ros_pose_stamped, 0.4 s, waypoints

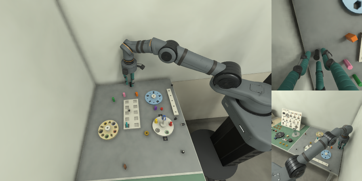R 664 -347 39, 7 -5 -100, -56 82 -8, 36. Base. Camera 597 338 711, 3 -67 -74, -100 5 -9
pose: {position: {x: 0.6638, y: -0.3472, z: 0.0389}, orientation: {x: -0.295, y: 0.955, z: -0.033, w: 0.027}}
gripper: {position: 0.0362}
base: {forward: 0.0000, left: 0.0000, turn_left: 0.000}

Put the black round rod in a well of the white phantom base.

pose: {position: {x: 0.6646, y: -0.3472, z: 0.0351}, orientation: {x: -0.295, y: 0.954, z: -0.035, w: 0.030}}
base: {forward: 0.0000, left: 0.0001, turn_left: 0.000}
